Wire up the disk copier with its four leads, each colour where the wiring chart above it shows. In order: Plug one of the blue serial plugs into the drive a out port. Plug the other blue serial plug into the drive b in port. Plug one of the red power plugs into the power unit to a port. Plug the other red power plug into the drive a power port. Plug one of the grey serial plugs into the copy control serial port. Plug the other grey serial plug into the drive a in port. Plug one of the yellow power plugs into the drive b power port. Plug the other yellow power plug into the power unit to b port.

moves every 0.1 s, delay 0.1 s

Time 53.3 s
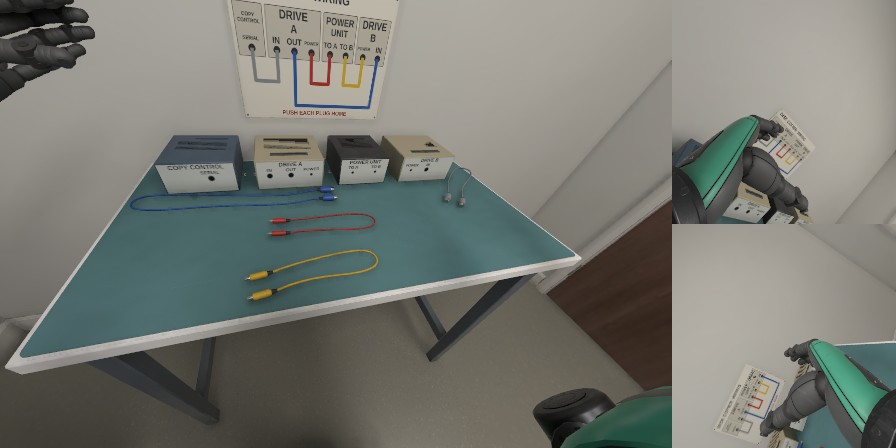C541 R598502309429483568568508573096t515488623i521606624m504606625r487607622l472604602e594592260 L429506328589487544546532417096t515512623i521394624m504394625r487393622l472396602e416588238 E482525

hold
R500497499 L500497499
R501491498e500492497 L501490498e497489496
R501484497501500500500e497485494 L501482497501500500500e497479492
R501477496e496479493 L501475496e498472491
R500474498e500476494 L500474498e498470493
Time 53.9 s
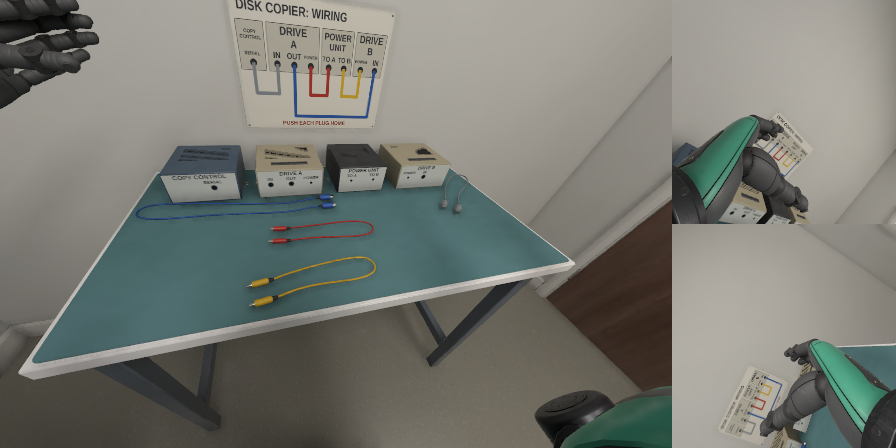C540 R597502311429482568568507573096t515488623i521606624m504606625r487607622l472604602e593594262 L428505330589487544546533418096t515512623i521394624m504394625r487393622l472396602e414589239 E482525

R500474500e501474495 L500473500e499470495
R500478501e498478494 L500478501e501472494
R500480500e495480493 L500481500e502474493
R500479500e496479494 L500479500e502474494
R500479500e497479494 L499480500e502474495
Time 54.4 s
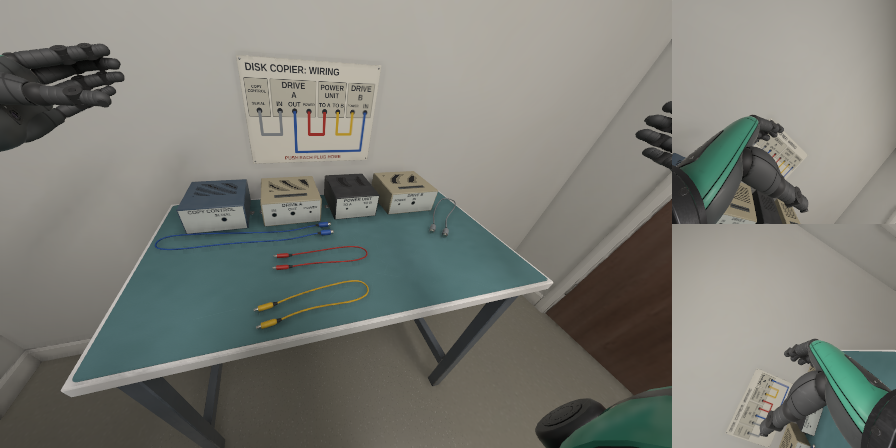C536 R594505318428482567567507573096t515488623i521606624m504606625r487607622l472604602e590597266 L426508336589487545546533418096t515512623i521394624m504394625r487393622l472396602e412590242 E482525

R500480501e497479494 L500480500e502475495
R499480501e497479495 L500481501e502475495
R499480501e497480495 L500482501e502475495
R500481501e497480495 L499482501e502476496
R500483501e496481495 L499483501e502477496
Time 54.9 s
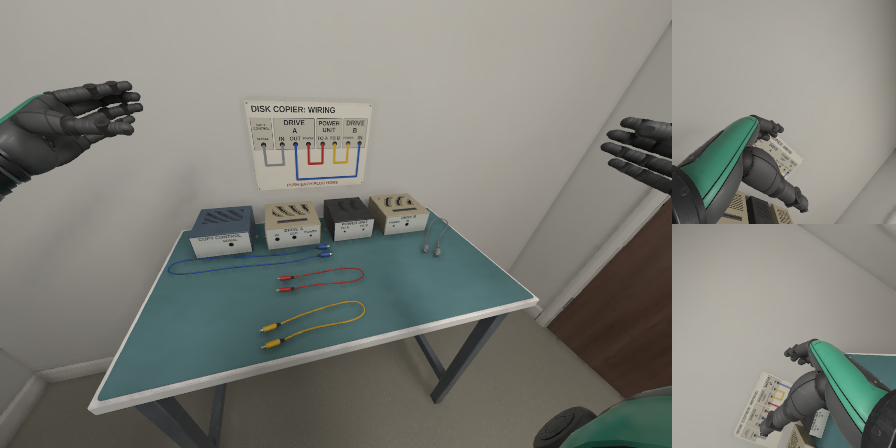C533 R592508325428482567567507574096t515488623i521606624m504606625r487607622l472604602e587599270 L423511342588487545547533418096t515512623i521394624m504394625r487393622l472396602e411590246 E482525

R500487501499500500500e493483493 L499488502499500500500e503479495
R499493501e493489494 L499495502e503486495
R499498501
L500502501
hold
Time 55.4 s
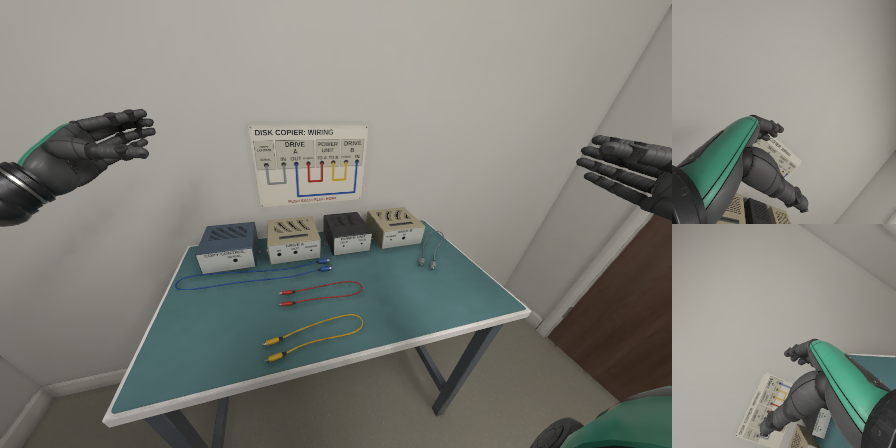C531 R590512329428483567567508574096t515488623i521606624m504606625r487607622l472604602e582601271 L422516347588487545547532418096t515512623i521394624m504394625r487393622l472396602e411589247 E482525

hold
hold
B501498499
B505492495
B510483490
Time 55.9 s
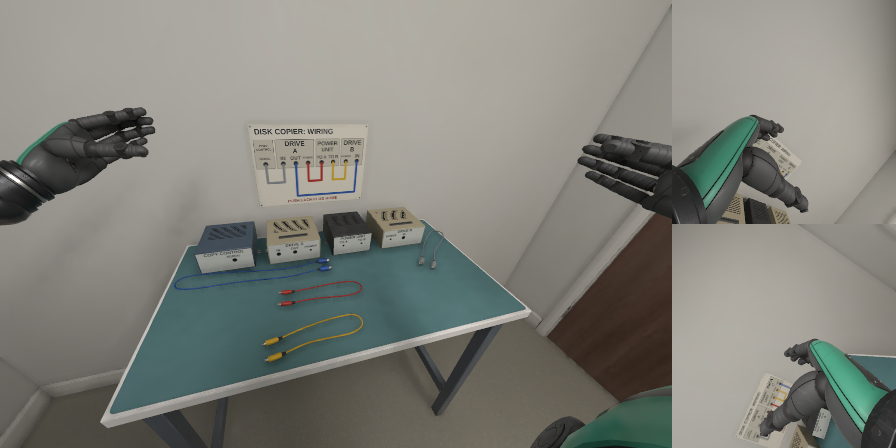C531 R591511329428483567567507574096t515488623i521606624m504606625r487607622l472604602e583600271 L422516346588487545547532418096t515512623i521394624m504394625r487393622l472396602e411589247 E482525

B515475485
B520467480
B524459476
B528453473
B530448470
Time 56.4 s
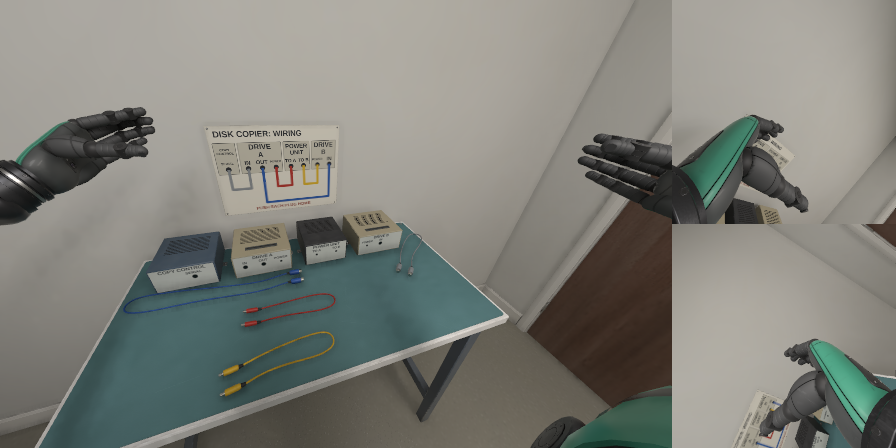C531 R591511329428483567567508574096t515488623i521606624m504606625r487607622l472604602e581600269 L422516346588487545547532418096t515512623i521394624m504394625r487393622l472396602e409589244 E482525

B532445467
B533442466
B534442466
B534442466
B532445467
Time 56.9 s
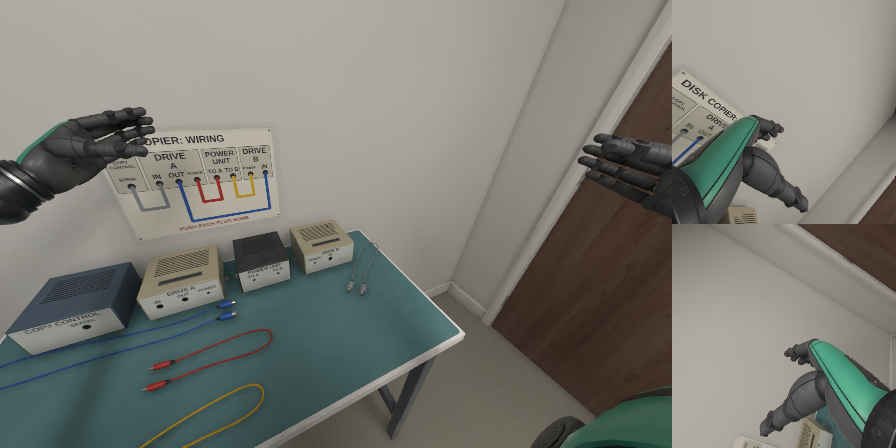C531 R591512329428483567567508574096t515488623i521606624m504606625r487607622l472604602e580600268 L422516346588487545547532418096t515512623i521394624m504394625r487393622l472396602e408589242 E482525

B530448470
B528453473
B524459476
B519467480
B515475485
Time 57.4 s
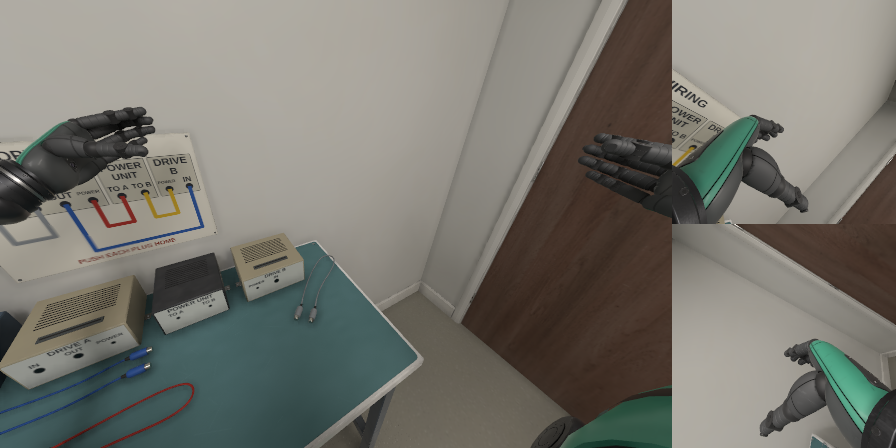C531 R591512329428483567567508574096t515488623i521606624m504606625r487607622l472604602e581600269 L422516346588487545547532417096t515512623i521394624m504394625r487393622l472396602e409589243 E482525

B511484490
B505492495
hold
hold
hold
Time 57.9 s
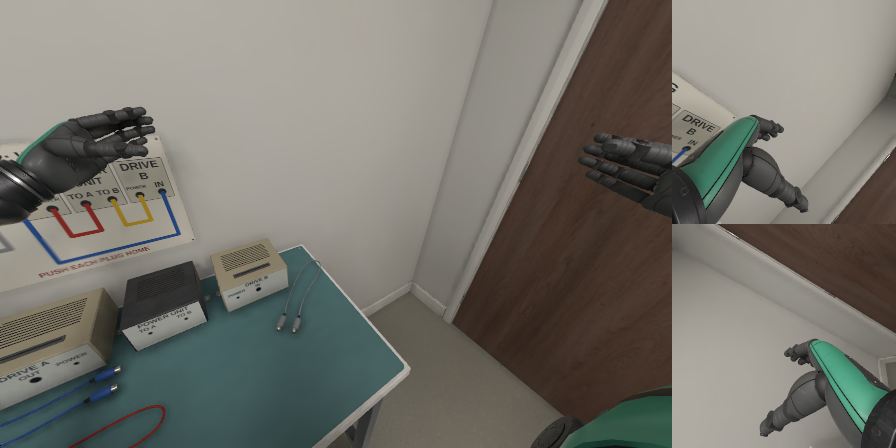C531 R591511329428483567567508574096t515488623i521606624m504606625r487607622l472604602e583600270 L422516346588487545547532418096t515512623i521394624m504394625r487393622l472396602e411589247 E482525

hold
hold
hold
hold
hold
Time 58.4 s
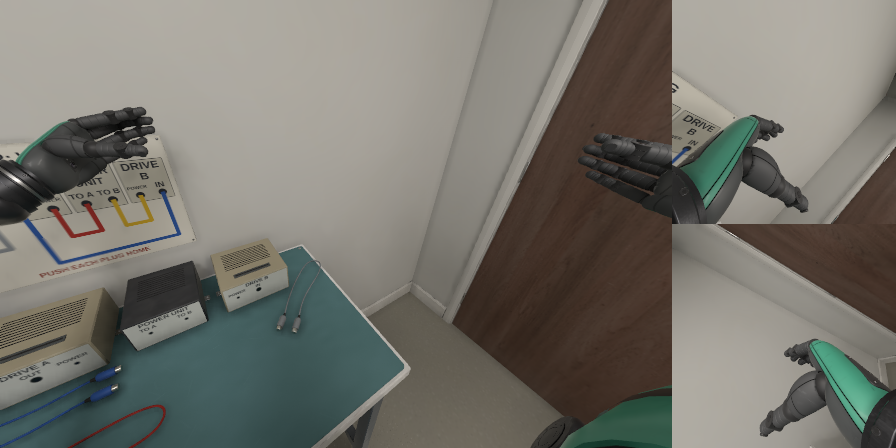C531 R591511329428483567567508574096t515488623i521606624m504606625r487607622l472604602e583600270 L422516346588487545547532418096t515512623i521394624m504394625r487393622l472396602e411589246 E482525

E512503
E536510
E568520
E600529
E626537
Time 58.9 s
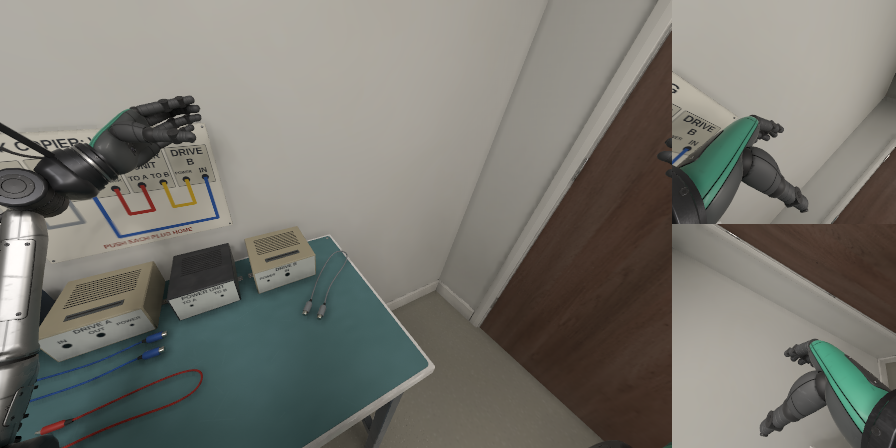C534 R607510312441483579579508561096t515488623i521606624m504606625r487607622l472604602e589599256 L444514359595487529531532411096t515512623i521394624m504394625r487393622l472396602e415588262 E492528

E642541
E647543
E640540
E622535
E594527
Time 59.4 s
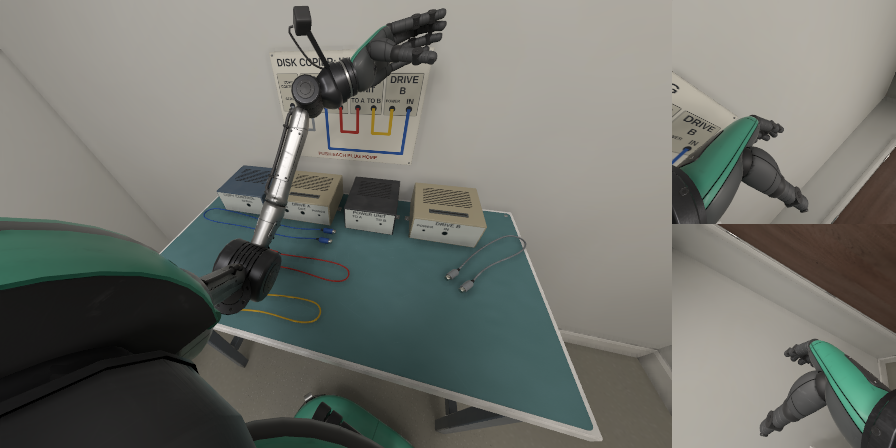C546 R635507220510483598599508491096t515488623i521606624m504606625r487607622l472604602e584595191 L547511365589487457462532413096t515512623i521394624m504394625r487393622l472396602e461585313 E535541

E559517
hold
hold
hold
hold
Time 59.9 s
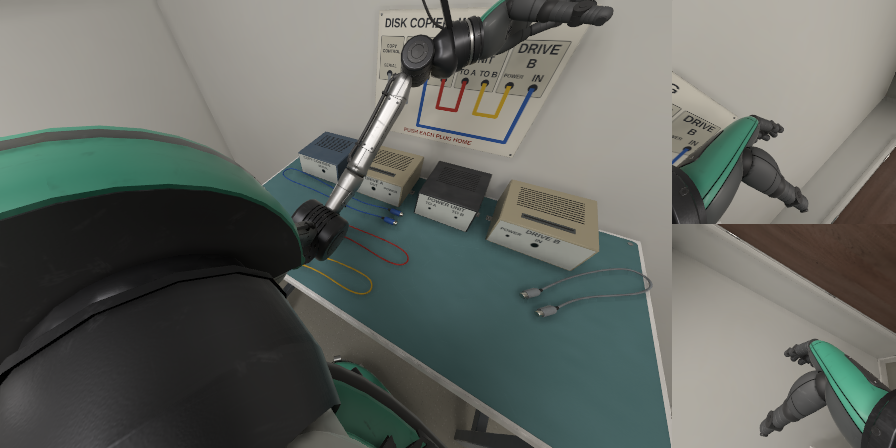C549 R628506186536483592593508465096t515488623i521606624m504606625r487607622l472604602e571594171 L581510349575487435441532426096t515512623i521394624m504394625r487393622l472396602e484584322 E550545

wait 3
Li499500500m500504500
Li498500500m500524497r500516501l500505502
Li496500500m501550480r500543492l502529507
Li495500500m502554456r502562465l506558491
Lm502533457r503547448l507558463
Lm501512475l504532455
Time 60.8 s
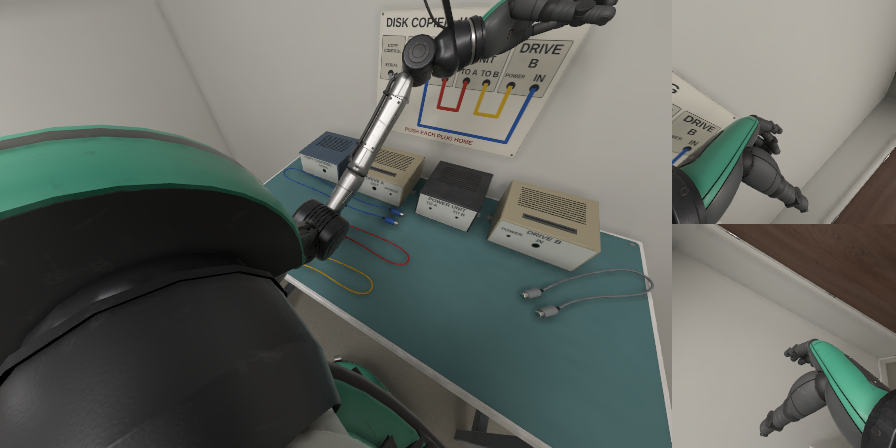C549 R628506186536483592593508465096t515488623i521606624m504606625r487607622l472604602e570594171 L581510349575487435441532426077t515512623i517394624m505445604r488440611l474429608e484584322 E550545

Lm500503493l501507468
Lm500501495l500500490
L500500500t500499500i500502500r500499496l501499495
L496505500502499502500t500493501i500507501r500499496
L492512499503499505500t500488501i500511500l500499498
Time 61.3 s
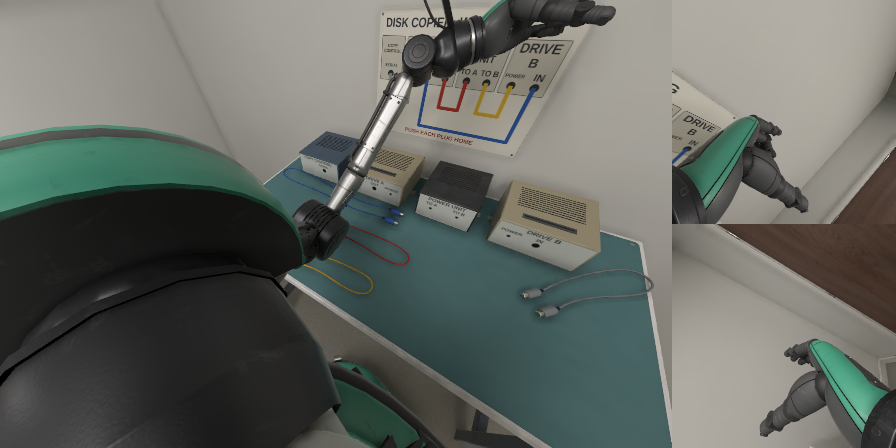C549 R628506186536483592593508465096t515488623i521606624m504606625r487607622l472604602e570594171 L581510349575487435441532426070t515512623i515398625m506456575r490460569l479462562e484584322 E550545

L487519499506499510500t500486500i500508499
L484525499509498515500t500488495
L482531498509498519500t500488488i500506490
L480536498508499521500t500488484i500511483
L479539498508499521500t501490487i501510484
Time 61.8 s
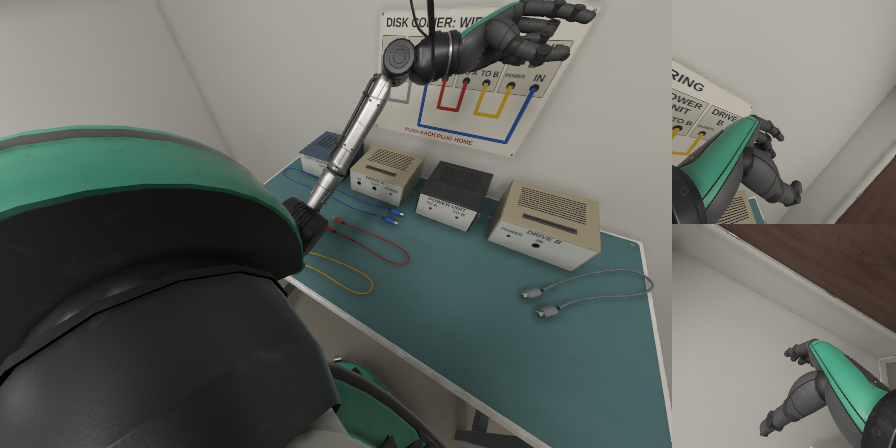C549 R628506186536483592593508465096t515488623i521606624m504606625r487607622l472604602e570594171 L574522348577512437437527428042t516492619i515413623m506456575r490460566l479461560e472584325 E550545

L479541497507499520500t501488493i501510491
L479542497507499520500t501490498i501510498
L478543497506498519500t500496499i501505499m500500499r500500499l500500499
L477544498506498518500t499504500i500501500m500500499r499500500l501500500
L477544498507498517500t500501500i500502500m500501500
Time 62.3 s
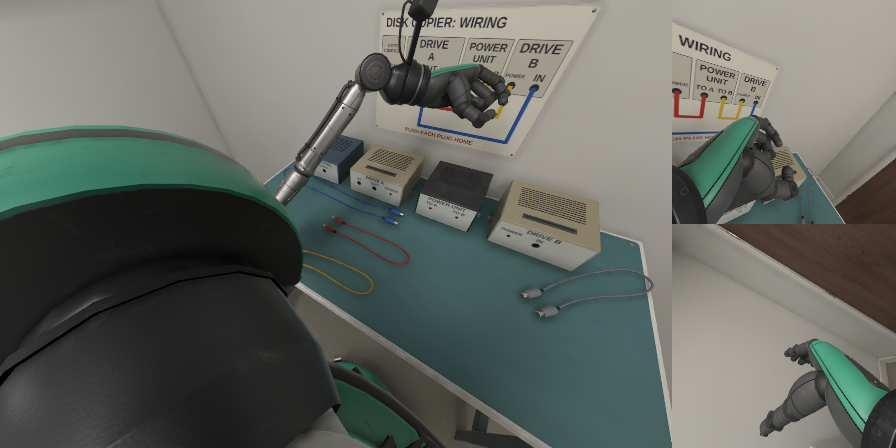C549 R628506186536483592593508465096t515488623i521606624m504606625r487607622l472604602e570594171 L561549347567549444432510427018t517477606i517429607m506456574r490460566l479461559e451581326 E550545

L475544498507497516500m500500501
L474544498508496515500t501497500
L472544499509496514500t501495499i501505499m500500499r501500500
L471544500509497513500t501487496i502513495m500500497r501500497l500500498
L469543501509497511500t500498500i500499500m501500500r501500500l499500500e472503478
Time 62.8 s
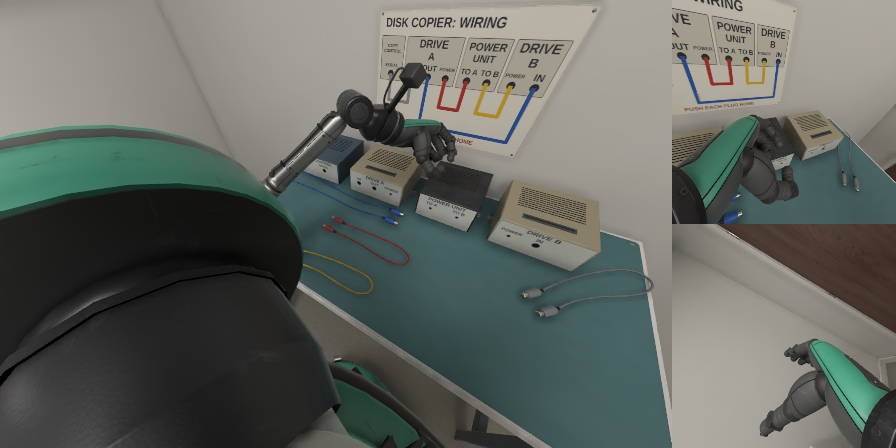C549 R628506186536483592593508465096t515488623i521606624m504606625r487607622l472604602e570594171 L546575347553574458436502423014t517475606i518434607m506457574r490460566l479461560e434581320 E550545

L468543501510497511500i499495502m500500501r500500501l500500501
L468543502511497512500l500500501
L469542504511497512500
L472540505509497512500t500501500
L477537505507497513500
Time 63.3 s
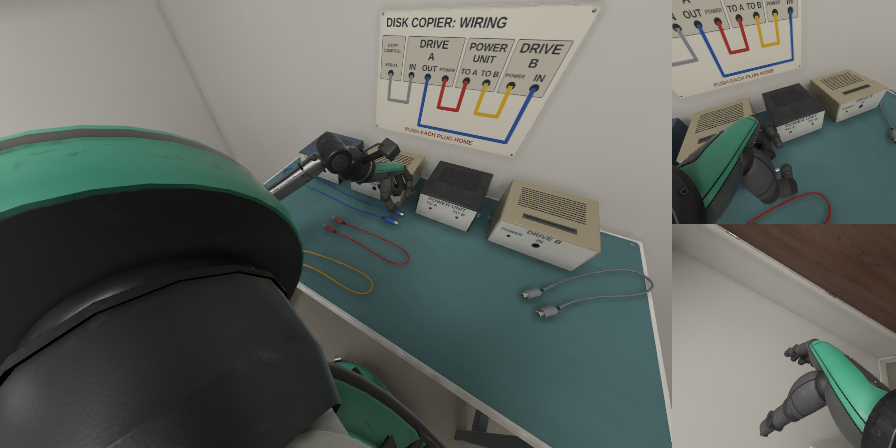C549 R628506186536483592593508465096t515488623i521606624m504606625r487607622l472604602e571594171 L530596349539588475440504420014t517474606i517432608m506457574r490460566l479461560e422581309 E550545

L485532505505498511500
L492525505503499508500
L496515503502499505500
hold
hold
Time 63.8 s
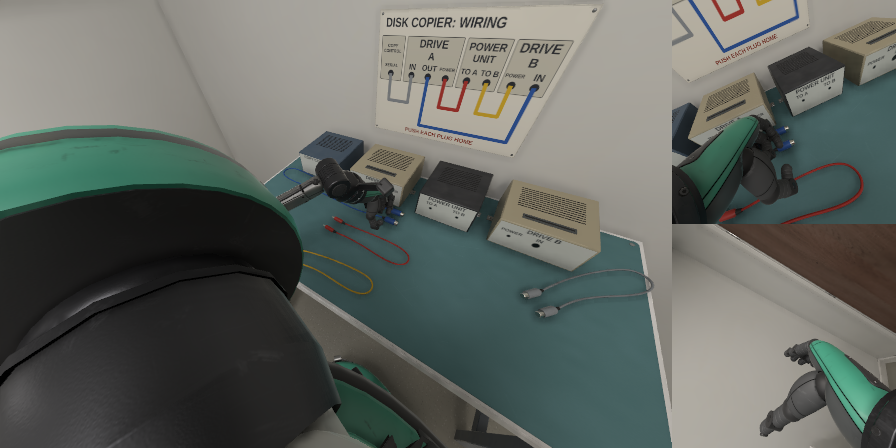C549 R628506186536483592593508465096t515488623i521606624m504606625r487607622l472604602e570594171 L522612352525596483443500418015t517474606i517432608m506457574r490460566l478461560e419581306 E550545

hold
hold
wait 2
L501504505500501500500
L502509510499502500500
L502510512500502500500
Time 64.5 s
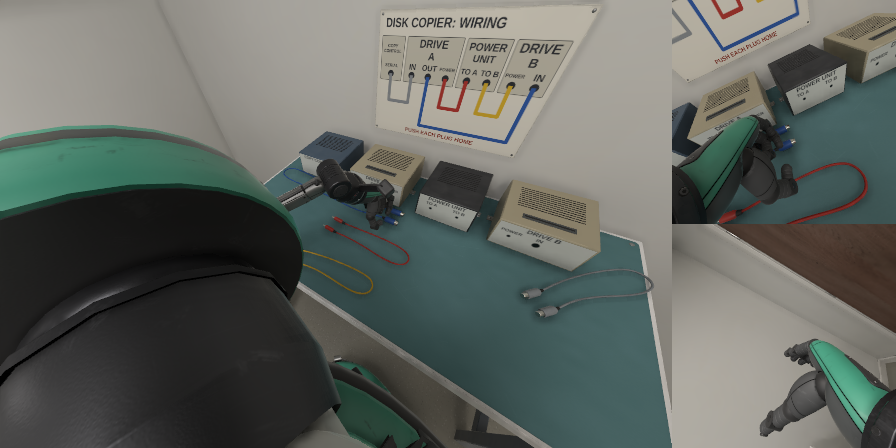C549 R628506186536483592593508465096t515488623i521606624m504606625r487607622l472604602e571594171 L523613353524596483442500418015t517474606i517432608m506457574r490460566l478461560e419581306 E550545

L502508511500502500500
L501505506
hold
hold
hold
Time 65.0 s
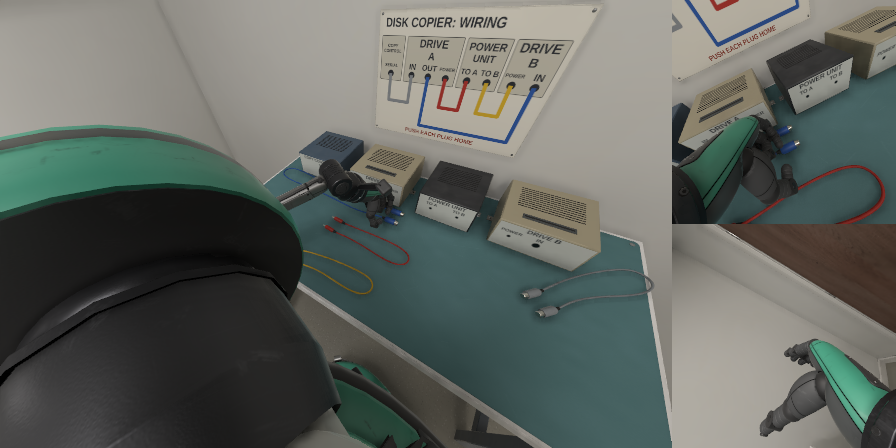C549 R628506186536483592593508465096t515488623i521606624m504606625r487607622l472604602e571594171 L523616357523596482440500420015t517474606i517432608m506457574r490460566l478461560e421580308 E550545

hold
L503508504
L506516507501499500500
L507519508
L505519507501499499500
L503516504
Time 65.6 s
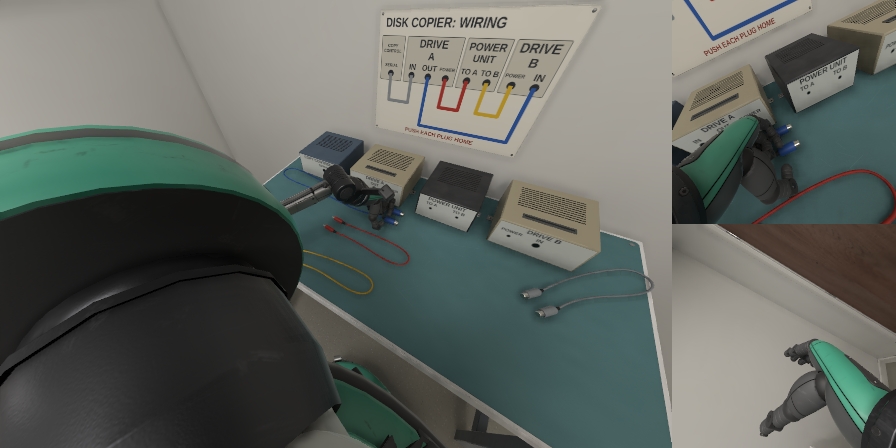C549 R628506186536483592593508465096t515488623i521606624m504606625r487607622l472604602e571594171 L525622359523596483441500419015t517474606i517432608m506457574r490460566l478461560e423582309 E550545

L500516500
L498514499
L498513498i498495507
Li498494508
Li498492509
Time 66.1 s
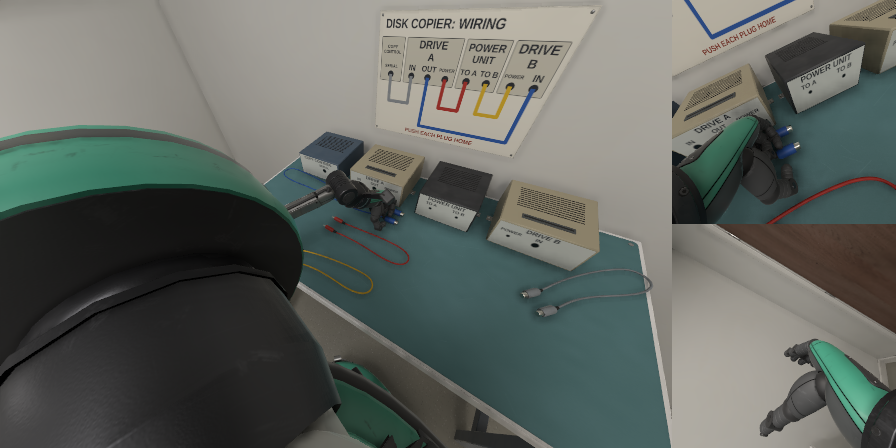C549 R628506186536483592593508465096t515488623i521606624m504606625r487607622l472604602e570595172 L527624362526596486441504419013t517474606i518436602m506457574r490460566l478461560e425584309 E550545

Li497491510
Li497490510
Li497491510
Li497491510
hold
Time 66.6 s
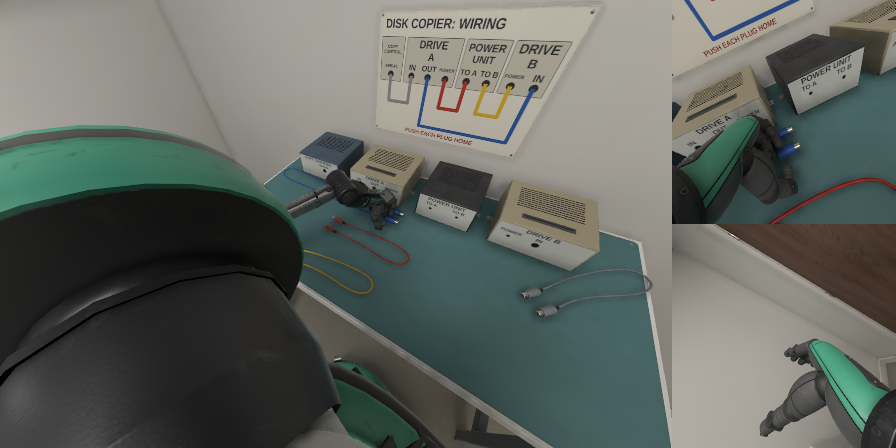C549 R628506186536483592593508465096t515488623i521606624m504606625r487607622l472604602e571595172 L527623362526595486441504419014t517474606i518432605m506457574r490460566l478461560e425584309 E550545

Li500500501
Li500501500
Li500501499
Li500502499
L498501498i500503499
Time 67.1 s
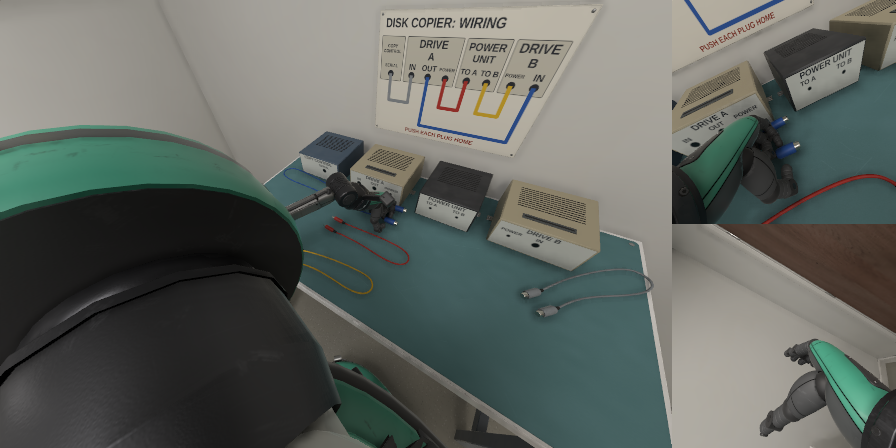C549 R628506186536483592593508465096t515488623i521606624m504606625r487607622l472604602e571594171 L527626361525596485441503419017t517474606i517428610m506457574r490460566l478461560e425584308 E550545

L496490495i500503500
L495479493
L494477490i500501499
L493483490
L496491494
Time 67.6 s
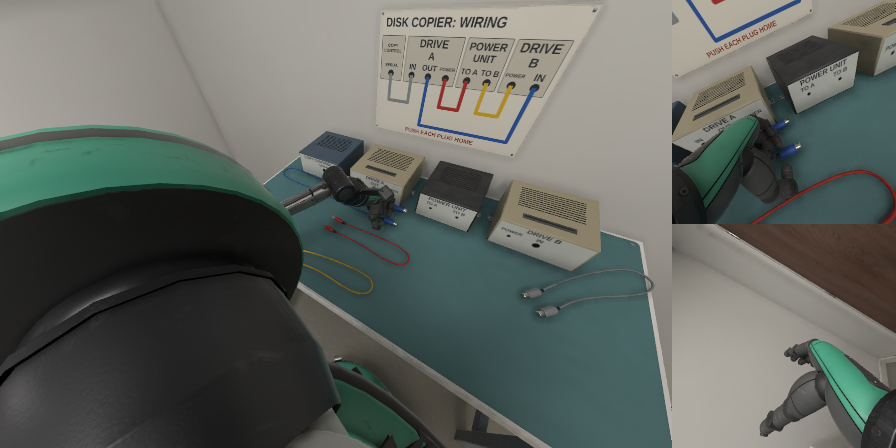C549 R628505186536483592593508465096t515488623i521606624m504606625r487607622l472604602e571594171 L524619358525596484442502419015t517474606i517432609m506457574r490460566l478461560e422582307 E550545

hold
hold
hold
hold
L503506506499499501500
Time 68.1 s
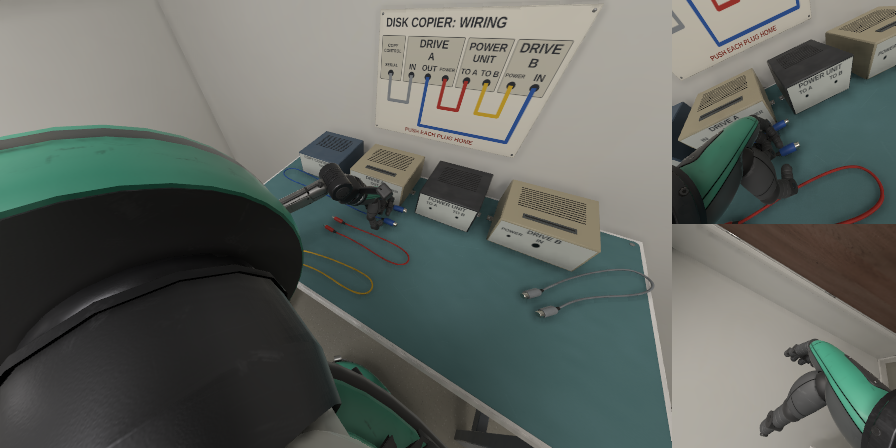C549 R628505186536483592593508465096t515488623i521606624m504606625r487607622l472604602e570594171 L523617356524596484441501419015t517474606i517432608m506457574r490460566l478461560e421581307 E550545

L507513512
L507518512
L506520509
L503516505
L501511502
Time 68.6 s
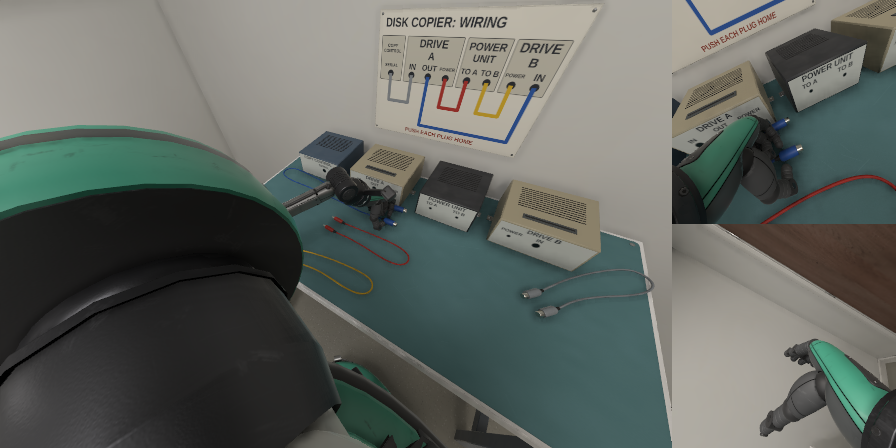C549 R628506186536483592593508465096t515488623i521606624m504606625r487607622l472604602e570594171 L526624361524596483442500419015t517474606i517432608m506457574r490460566l478461560e425583309 E550545

hold
L500504500
hold
Lt500500501
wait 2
L500501500t500495501i500504501
L500499500
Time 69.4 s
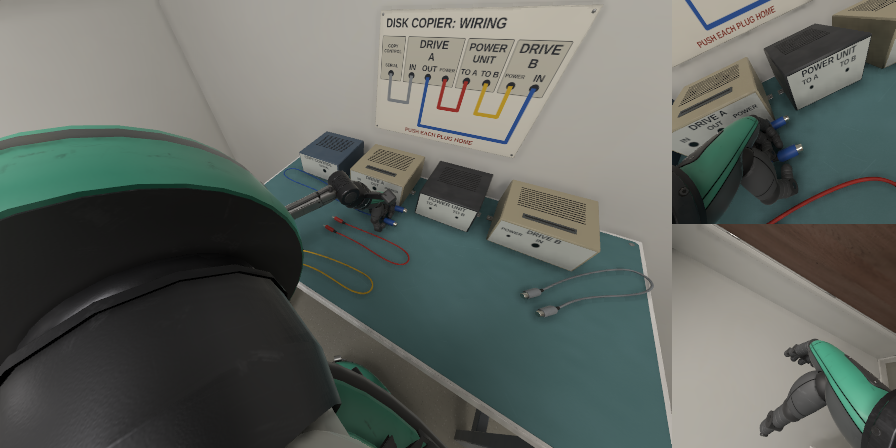C549 R628506186536483592593508465096t515488623i521606624m504606625r487607622l472604602e571594171 L527626362524596483442500418014t517474606i517432607m506457574r490460566l478461560e426584309 E550545

L500499500i500505500
Li501505500
Lt500498500i501505500
Li501505500
L500499500i500501499
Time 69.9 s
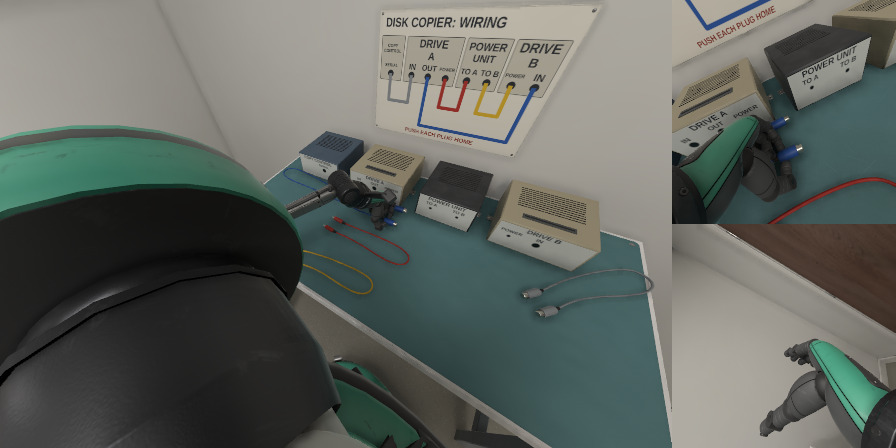C549 R628505186536483592593508465096t515488623i521606624m504606625r487607622l472604602e571594171 L527626362524596483442500418006t517469607i518439608m506457574r490460566l478461560e426584309 E550545

Lt500499498i500503498r500500499
Lt501495497i501505497m500500497r500500497l501500497
Lt501493496i501507496
L500496500t501489495i502511494m500500497r500500497
L500489500t502485492i503515491m500500497r500500497l501500497
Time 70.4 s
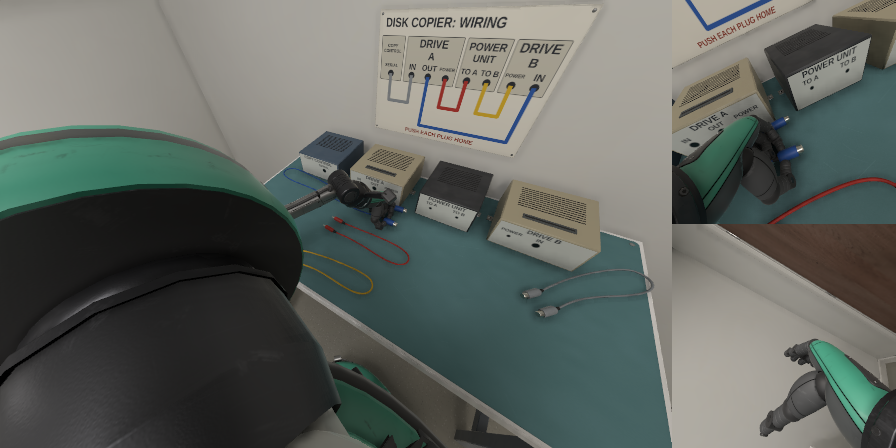C549 R628505186536483592593508465096t515488623i521606624m504606625r487607622l472604602e571594171 L527626362524596483442500418004t518468606i518441607m506457572r490460564l479461557e426584309 E550545

L499481500499498501500t502485492i503515491m500500497
L497475501497494502500t502483492i504517491m500500497r500500497
L496475503493488502500i503517490m500500497r500500497l500500498
L496480503487481503500m500500497l500500498
L496486504481477503500m500500497r499499497l500499498e516502511
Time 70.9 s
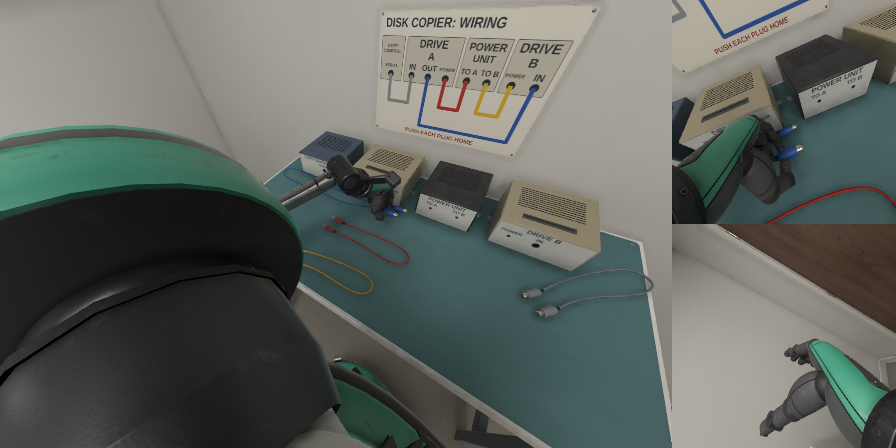C549 R628506186536483592593508465096t515488623i521606624m504606625r487607622l472604602e571594171 L526616362524595480450495413002t518466606i518441607m506457567r491460560l479461554e426583311 E550545

L496492505477475501500e517504509
L495496505475474498500m500499498l500499499e515507504
L493498505476474496500e513509498
L491499506478474495500m500499499r500499499l500499499
L489500506481472495500
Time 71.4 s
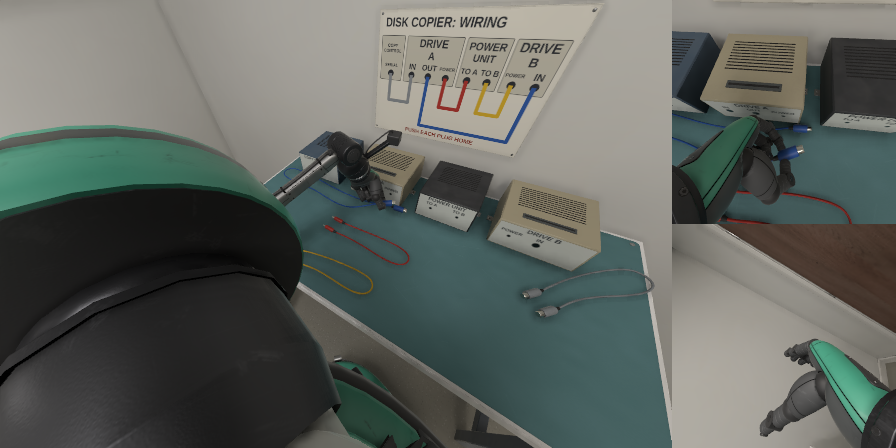C549 R628506186536483592593508465096t515488623i521606624m504606625r487607622l472604602e570594171 L523611363540581457492456410003t517466606i519441608m506456563r490459557l479460552e434586314 E550545

L487502506485470497500
L485503507489468502500i503517489r500498499l500499500
L484504510493469506500
L484505513495470510500
L488507514495473509500
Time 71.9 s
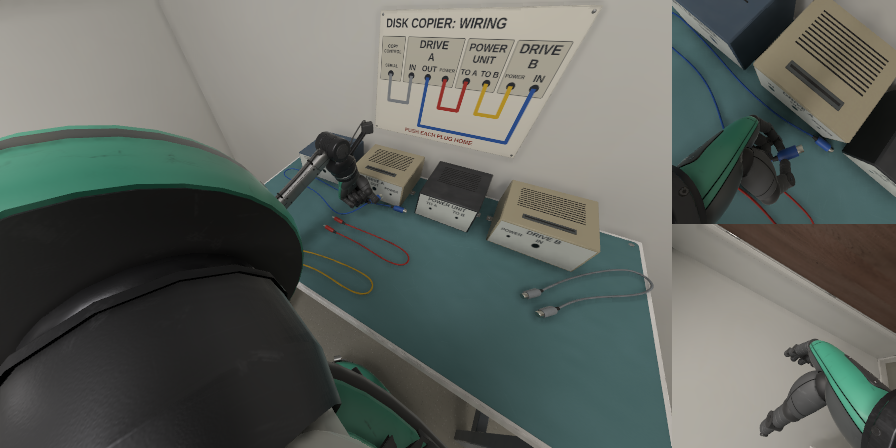C549 R628506186536483592593508465096t515488623i521606624m504606625r487607622l472604602e570595171 L517612368565569469537436433003t517466606i518442607m506455563r490457556l478458551e437591309 E550545

L493508514494476505500
L498508513495481501500
L502507512497488499500
L503505508499494499500
L502502504
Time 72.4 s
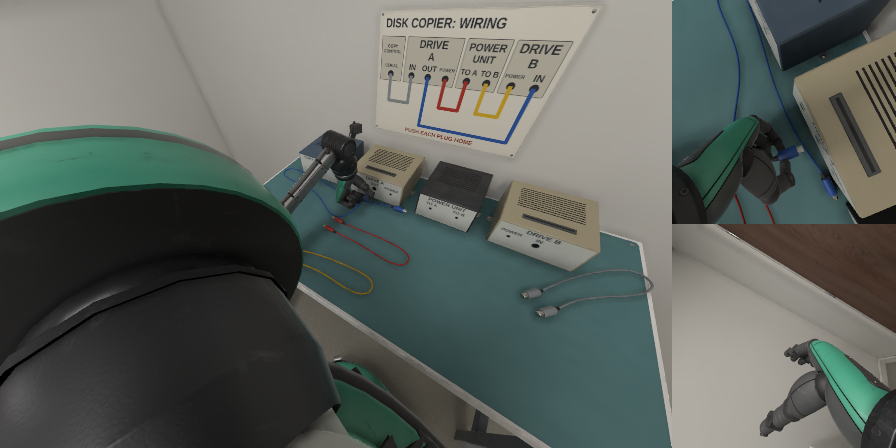C549 R628506186536483592593508465096t515488623i521606624m504606625r487607622l472604602e570595171 L514616376568572488563433460003t517466606i518442607m506455563r490457556l478458551e443592310 E550545

hold
L500500500500500500500
hold
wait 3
L503500504500499500500
L506500507499498501500
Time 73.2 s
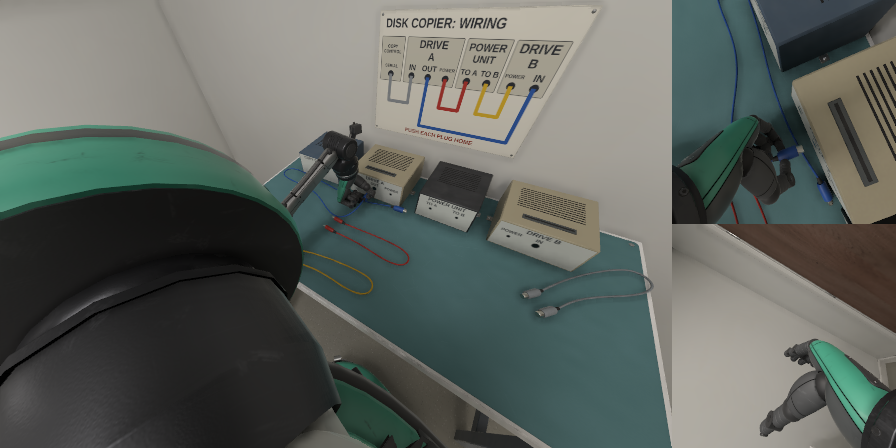C549 R628506186536483592593508465096t515488623i521606624m504606625r487607622l472604602e570595171 L514617377569572490564433462003t517466606i518442607m506455563r490457556l478458551e444592311 E550545

L506500507
L504500505
L503499504
L502499504
L502500504
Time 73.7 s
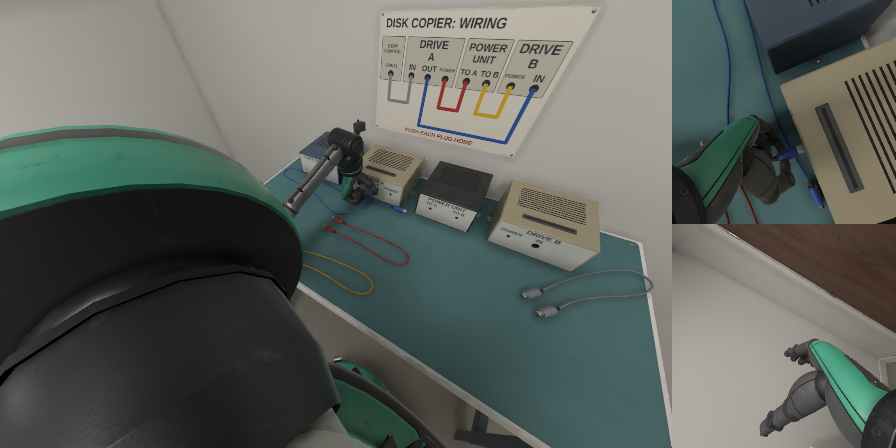C549 R628506186536483592593508465096t515488623i521606624m504606625r487607622l472604602e570595171 L517617380568572490565433463003t517466606i518442607m506455563r490457556l478458551e447592313 E550545

L502500504
L502499504
L503499505
hold
hold
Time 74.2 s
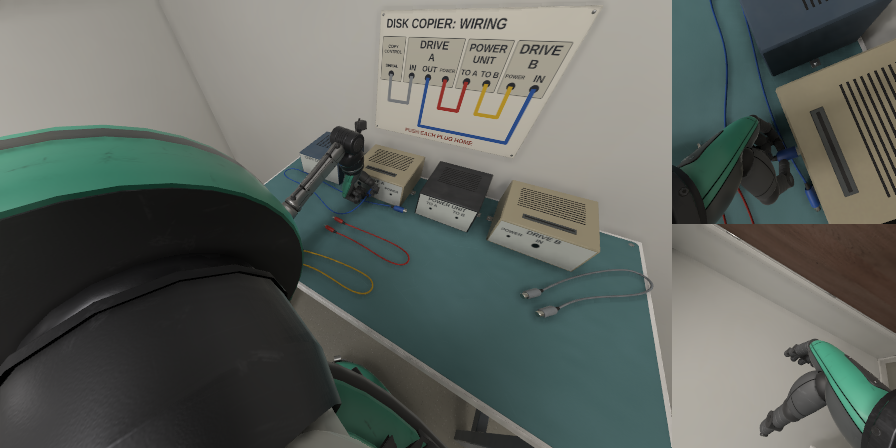C549 R628506186536483592593508465096t515488623i521606624m504606625r487607622l472604602e571595171 L518617382568572490565433464003t516466606i518441607m506455563r490457556l478458551e449591315 E550545

hold
hold
L502499502
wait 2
L503498503499499500500
L505497505498497501500
L506497506
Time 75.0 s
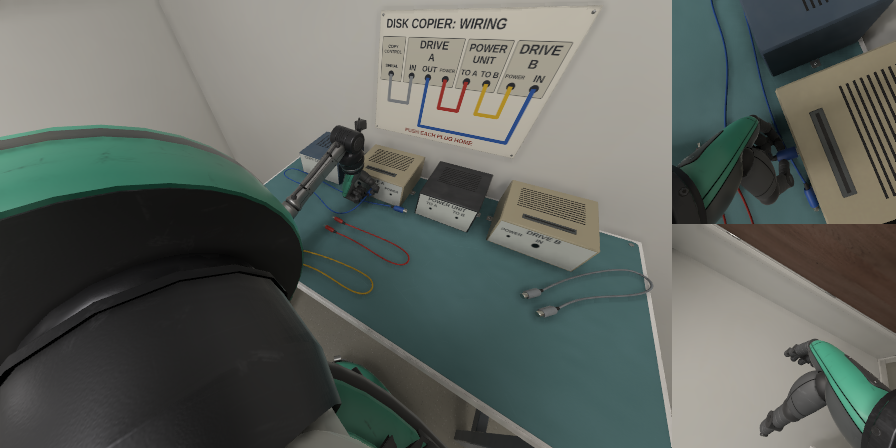C549 R628506186536483592593508465096t515488623i521606624m504606625r487607622l472604602e571595171 L518617382568573490566433466003t516466606i518441607m506455563r490457556l478458551e450591316 E550545

L506497508499498501500
L507497509
L508498510e504495508
hold
L507498508
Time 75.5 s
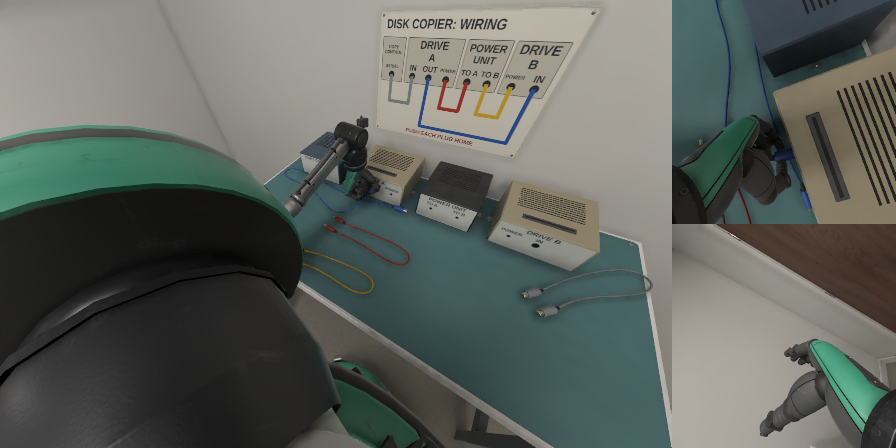C549 R628506186536483592593508465096t515488623i521606624m504606625r487607622l472604602e571595172 L519616384567573491568434469002t512465605i518441608m506455563r490457556l478458551e452590318 E550545

hold
hold
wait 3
L502500502
L498501497
L498501497
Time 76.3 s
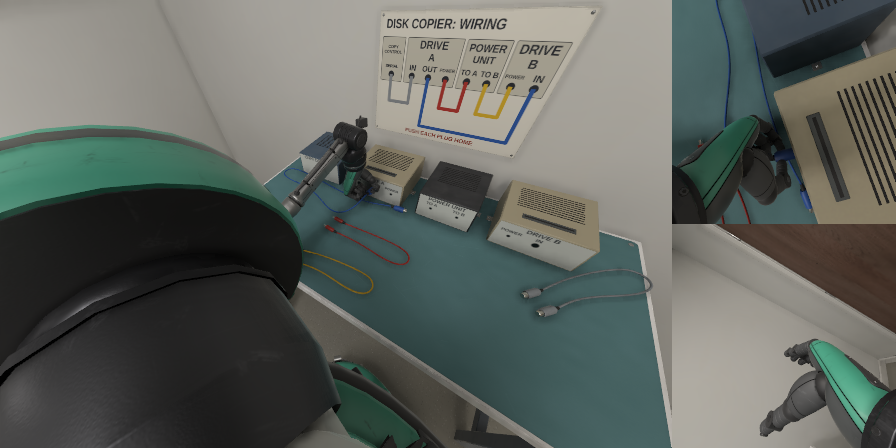C549 R628506186536483592593508465096t515488623i521606624m504606625r487607622l472604602e571594171 L518616383568573491568433468002t513465605i518441608m506455563r490457556l478458551e451590317 E550545

hold
hold
hold
hold
hold
L501500501499499501500t504484491
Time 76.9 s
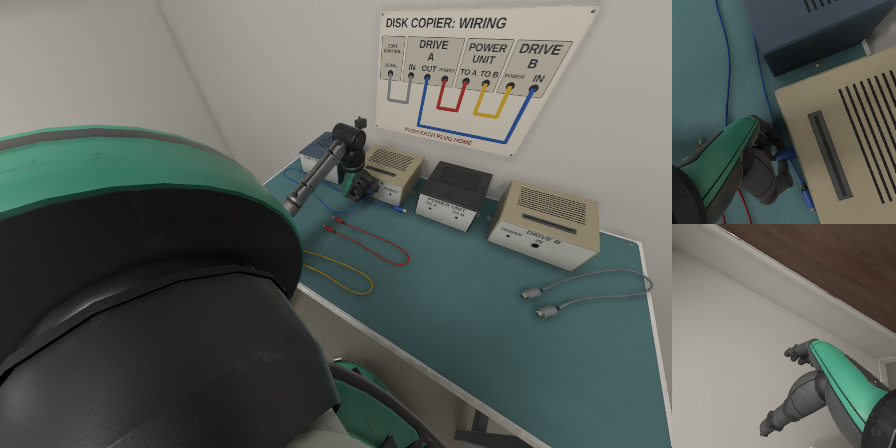C549 R628506186536483592593508465096t515488623i521606624m504606625r487607622l472604602e570594171 L518617382568573491567433468002t515466605i518441608m506455563r490457556l478458551e449590316 E550545

L503500502498497502500
L505499504498497501500
L506498506499498501500
L507498508
L507498510
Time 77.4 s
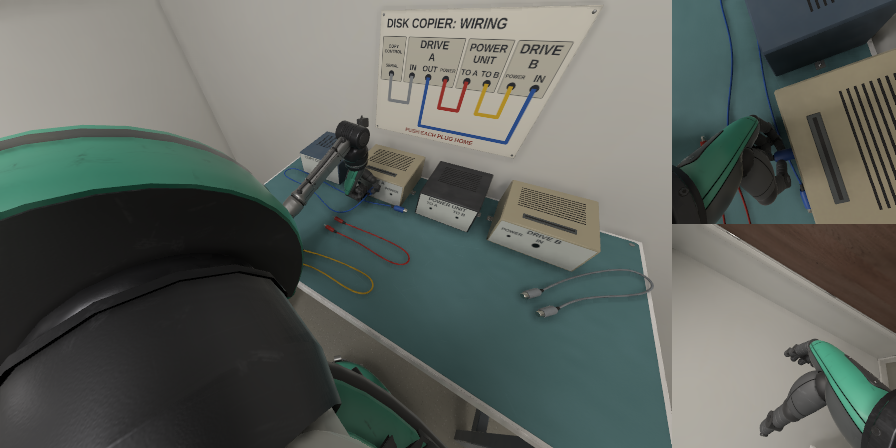C549 R628506186536483592593508465096t515488623i521606624m504606625r487607622l472604602e571595172 L519616383566574491570434472002t512465605i518441608m506455563r490457556l478458551e452589319 E550545

L507499509
hold
hold
hold
hold
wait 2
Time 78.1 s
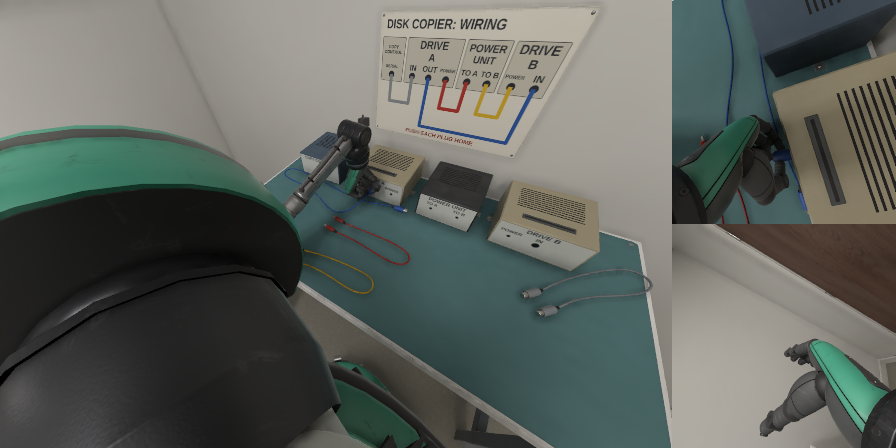C549 R628506186536483592593508465096t515488623i521606624m504606625r487607622l472604602e571595172 L519616384566575491571435473001t510464604i518440608m506455563r490457556l478458551e453589319 E550545

L509500507
L510501507
L510500508
L508498507500501499500
L508498507
L509499507
